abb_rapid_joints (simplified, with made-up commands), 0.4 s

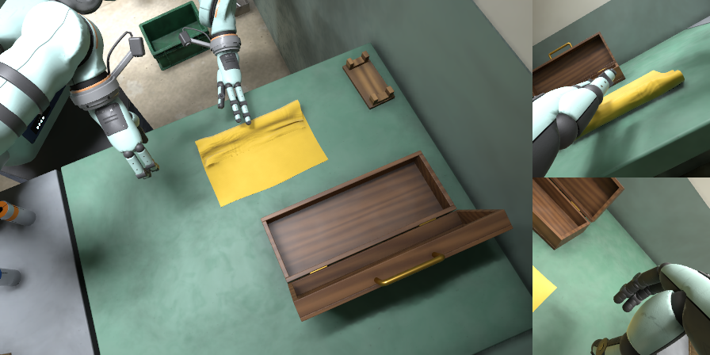R joints 154 51 -93 109 -127 137 -99, 486 -80 167, 0 0 -100, 63 -78 0, 44, tips 12 11 105, 18 67 105, 3 68 105. L joints 49 66 -18 124 98 -54 27, 527 117 2, 2 -51 -86, -68 63 -39, 25, tips 47 -87 62, 22 -121 81, 4 -129 86. Torso joints 73. Base. Camera 796 -227 700, -19 28 -94, 95 31 -10
T_ROB_R: MoveAbsJ [153.6,50.8,-93.2,109.4,-127.0,137.0,-98.9], v10, fine, tool0;
T_ROB_R: g_MoveTo 43.6;
T_ROB_R: Set_thumb [12.5,11.2,104.5];
T_ROB_R: Set_index [18.1,67.2,105.1];
T_ROB_R: Set_middle [3.1,67.6,104.8];
T_ROB_L: MoveAbsJ [49.5,65.5,-18.4,124.0,98.3,-53.9,27.5], v10, fine, tool0;
T_ROB_L: g_MoveTo 24.8;
T_ROB_L: Set_thumb [47.2,-87.5,62.0];
T_ROB_L: Set_index [22.5,-120.7,81.2];
T_ROB_L: Set_middle [3.8,-129.1,85.7];
Set_torso [73.0];
Set_base [0.0,0.0,0.0];

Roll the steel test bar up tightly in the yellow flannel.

T_ROB_R: g_MoveTo 43.5;
T_ROB_R: Set_thumb [12.6,10.8,104.5];
T_ROB_R: Set_index [18.0,67.3,105.1];
T_ROB_R: Set_middle [3.1,67.7,104.8];
T_ROB_L: MoveAbsJ [48.2,65.1,-18.7,124.4,96.2,-53.1,27.9], v30, fine, tool0;
T_ROB_L: g_MoveTo 25.3;
T_ROB_L: Set_thumb [47.0,-87.7,62.0];
T_ROB_L: Set_index [22.4,-120.4,81.7];
T_ROB_L: Set_middle [3.7,-129.2,85.6];
